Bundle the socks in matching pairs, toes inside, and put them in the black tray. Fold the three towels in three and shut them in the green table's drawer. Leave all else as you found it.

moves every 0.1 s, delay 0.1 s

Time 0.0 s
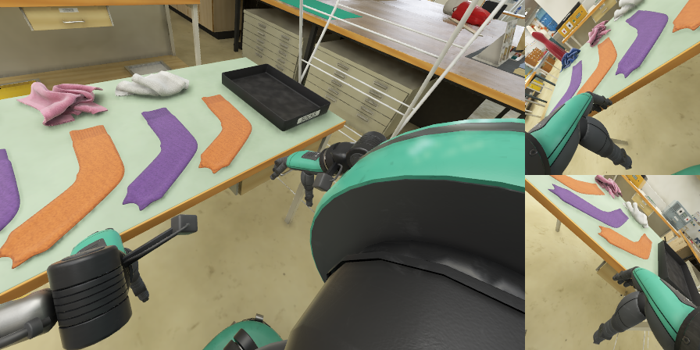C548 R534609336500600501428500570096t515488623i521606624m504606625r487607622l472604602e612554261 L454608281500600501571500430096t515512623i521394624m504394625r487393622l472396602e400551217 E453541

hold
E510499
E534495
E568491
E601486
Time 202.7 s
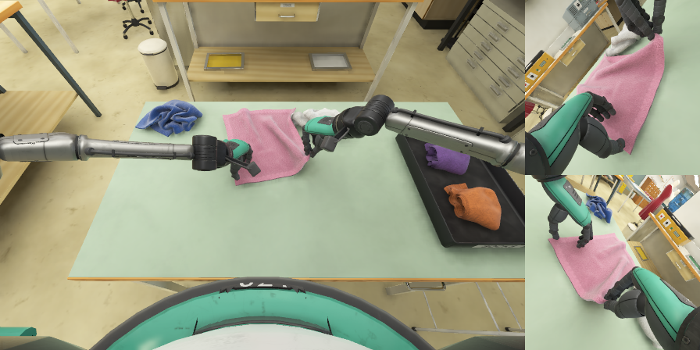C558 R534624346500600500436500576000t516539626i522551626m508552626r487547622l472549609e610557271 L485638340502600503459503409048t515485624i521422625m504421625r487421622l472419609e403552287 E500554

L499500499
L499502499
L499504499
L500505500
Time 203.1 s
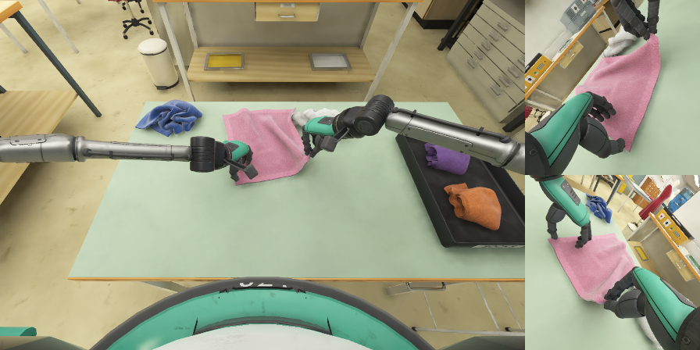C558 R534624346500600500436500576000t516539626i522551626m508552626r487547622l472549609e610557271 L485639340501600503457503410048t515485624i521422625m504421625r487421622l472419609e402552287 E500554

L501505500
L500505500
L500505500
L500505499
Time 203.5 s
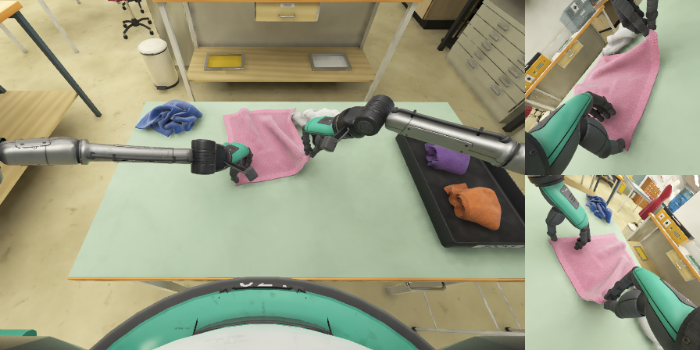C558 R534624346500600500436500576000t516539626i522551626m508552626r487547622l472549609e610557271 L485640340502600503457503410048t515485624i521422625m504422625r487421622l472419609e403553287 E500554

Lt501499500
hold
hold
L500504501t501494500i500505500m500506500r500506500l500505500
L500504502t501488500i500511500m500511500r500511500l500511500
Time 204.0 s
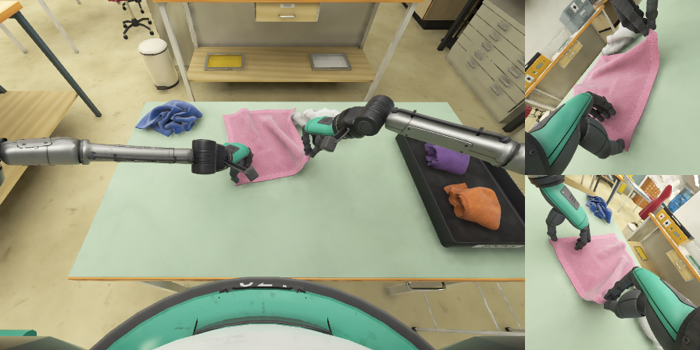C558 R534624346500600500436500577000t516539626i522551626m508552626r487547622l472549609e610557271 L485640340501600503457503410048t514485624i521423625m504423625r487422622l472420609e403553287 E500554

L500504503501500499500t502485498i500507499m500503499r500505500l500505500e502500501
L500504503t504470492i500514497m500506498r500504500l500504500
L500504503t505461484i499519494m501510496r500504500l500504500
L501503503501500500500t504470487m501510498
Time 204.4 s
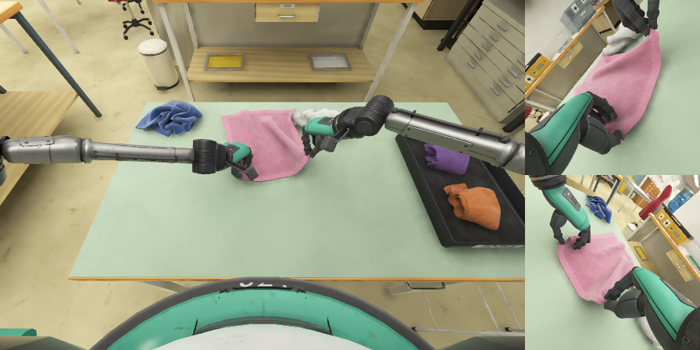C558 R534624346500600500436500577000t516539626i522551626m508552626r487547622l472549609e610557271 L485641341502600503457504410005t517456618i521439623m504433623r487430622l472428609e404553288 E500554

L501501502t502484494i500512497m500508499r500506500l500506500
L501501502501500500500t501490497i500511498r500505500l500505500
Lt500496500i500509499m500503501r500506500l500506500
Lt499500501i500507499r500505500l501505500
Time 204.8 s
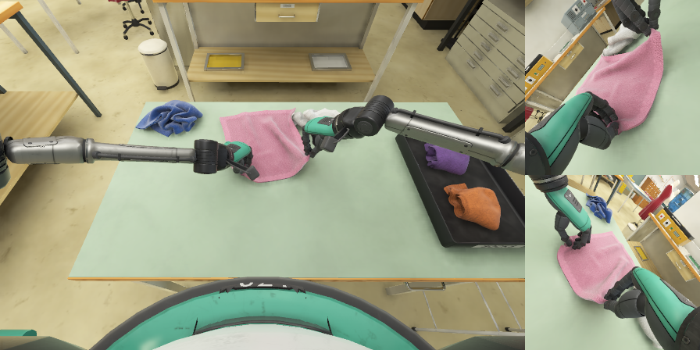C558 R534624347500600500436500576000t516539626i522551626m508552626r487547622l472549609e610557271 L486641342502600505457505410001t517455619i521439624m504438623r487437622l472435609e405554288 E500554

Lt499503502i500505499m500501501r500504500l501504500
Lt499505503i500503500r500503500l500503500
Lt499505502i500501500m500500501l500502500
L499502499500500500500t499505502r500502500l500502500
Lt499505502r500502500l500502500
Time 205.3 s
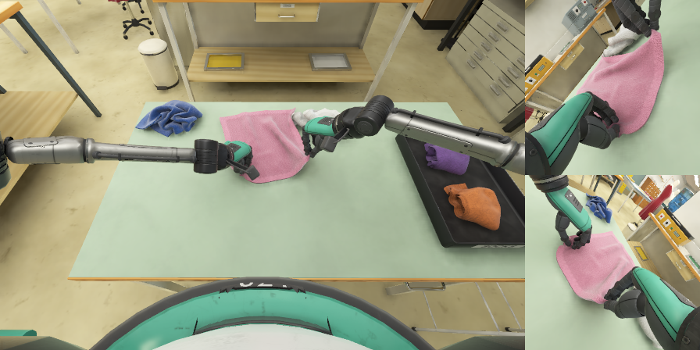C558 R534624346500600500436500576000t516539626i522551626m508552626r487547622l472549609e610557271 L486641342502600505457506410004t516459622i521441624m504440624r487442622l472440609e404554288 E500554

Lt499505502i500499501
hold
Lr500501500l500501500
L500503500t500496499i500504499m500502500
L500503501500500500500t502483493i500511496m500506498r500501500
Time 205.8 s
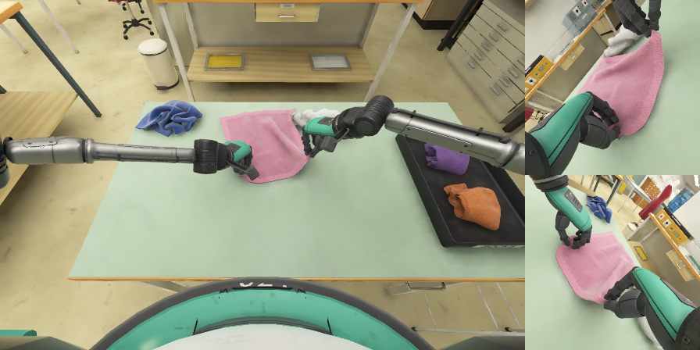C558 R534624346500600500436500576000t516539626i522551626m508552626r487547622l472549609e610557271 L486641342502600505457506410006t516461623i521442625m504440625r487444622l472442609e404554288 E500554

L501503502501500499500t504470484i499517492m500510496
L501503502t504470483i499518492m500509496r500501500l500501500
L501503502501500499500t504470483
L501502502501500500500m501509496r500501500l500501500
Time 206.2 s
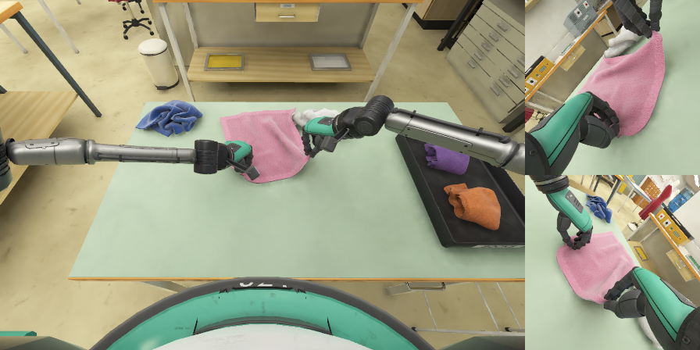C558 R534624346500600500436500576000t516539626i522551626m508552626r487547622l472549609e610557271 L487641343504600507457508410000t517457621i522443624m504443624r487445622l472443609e405555288 E500554

L501502502501500500500i497519492r500502500l500502500
L501503503t503470484m501509497
L501503503t504471483
L501503503t505471483i502520491r500501500
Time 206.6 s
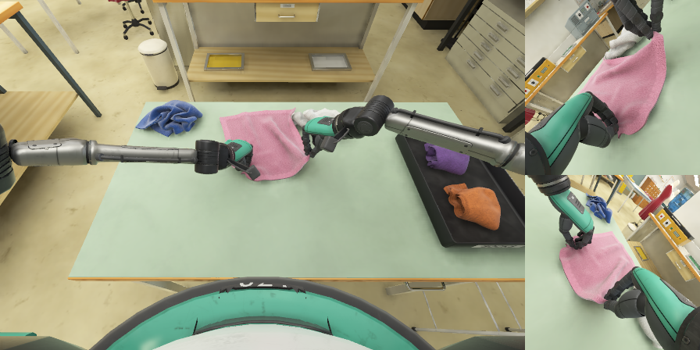C558 R534624347500600500436500576000t516539626i522551626m508552626r487547622l472549609e610557271 L487641344504600508457509410000t515456621i517443625m504443624r487447622l472445609e405555288 E500554

Lt505470483i502521491m501510496l500501500
L500503501
Lr500501500
L499503500t503473484m501512495r500502500l501502500
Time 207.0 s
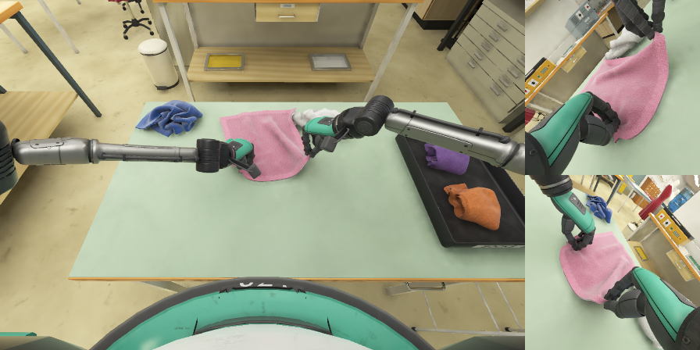C558 R534624346500600500436500577000t516539626i522551626m508552626r487547622l472549609e610557271 L488641345504600508457509410000t517452620i523449623m504443625r487448622l472446609e406555288 E500554

hold
hold
hold
L499500499
L498496498
